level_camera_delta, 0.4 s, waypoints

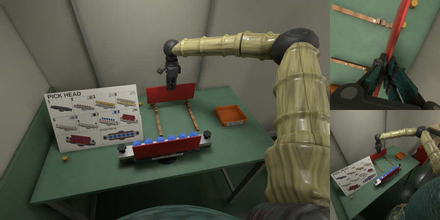R 35 564 780, 0 100 0, -19 0 98, 6. Base. Head -22 44. Camera 1575, 0 70 72, 100 0 0

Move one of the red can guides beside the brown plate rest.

R500503500500500500494 B500500500 E502499
